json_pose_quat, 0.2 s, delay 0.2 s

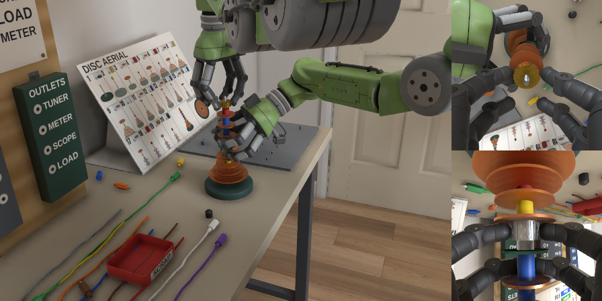R 597 -51 105, 31 80 -51, -93 36 0, 23, tips 19 -21 130, 18 18 131, -18 10 128, -18 -11 128. L 609 -70 211, 0 0 -100, 6 100 0, 26, tips 19 21 146, 18 -21 146, -18 -20 146, -18 19 147. Base. Camera -74 488 520, 69 -57 -44, -65 -76 -4
{"right": {"position": [0.597, -0.051, 0.105], "rotation": [0.407, -0.491, 0.718, 0.277], "gripper": 0.023, "thumb": [0.019, -0.021, 0.130], "index": [0.018, 0.018, 0.131], "middle": [-0.018, 0.010, 0.128], "ring": [-0.018, -0.011, 0.128]}, "left": {"position": [0.609, -0.070, 0.211], "rotation": [0.000, -0.031, -1.000, 0.002], "gripper": 0.026, "thumb": [0.019, 0.021, 0.146], "index": [0.018, -0.021, 0.146], "middle": [-0.018, -0.020, 0.146], "ring": [-0.018, 0.019, 0.147]}, "base": [0.000, 0.000, 0.000]}

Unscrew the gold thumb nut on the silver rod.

{"right": {"position": [0.598, -0.051, 0.105], "rotation": [0.407, -0.492, 0.718, 0.277], "gripper": 0.020, "thumb": [0.019, -0.021, 0.131], "index": [0.018, 0.015, 0.131], "ring": [-0.018, -0.010, 0.128]}, "left": {"position": [0.599, -0.085, 0.211], "rotation": [0.001, -0.497, -0.868, 0.004], "gripper": 0.022, "thumb": [0.018, 0.021, 0.146], "index": [0.018, -0.021, 0.147], "middle": [-0.018, -0.013, 0.146], "ring": [-0.018, 0.012, 0.147]}}
